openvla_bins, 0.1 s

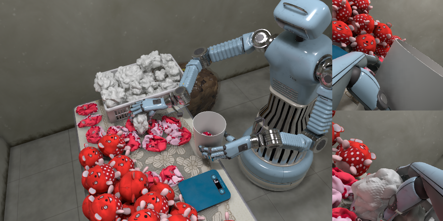R -126 49 1306, -30 71 64, -94 -12 -32, 77, tips 16 41 128, 25 135 127, 7 135 127, -11 135 122, -27 137 106. L 205 132 1132, -56 -28 78, 78 -50 38, 108, tips 16 -26 127, 25 -156 127, 6 -154 128, -11 -150 123, -27 -153 106. Camera 1711, -9 -70 -71

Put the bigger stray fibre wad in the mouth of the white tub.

128 121 120 127 128 128 181 128 127 128 128 126 128 128 126 128 128 124 128 128 125 128 128 128 128 128 128 128 232 128 128 128 128 128 128 128 128 128 128 128 128 128 128 128
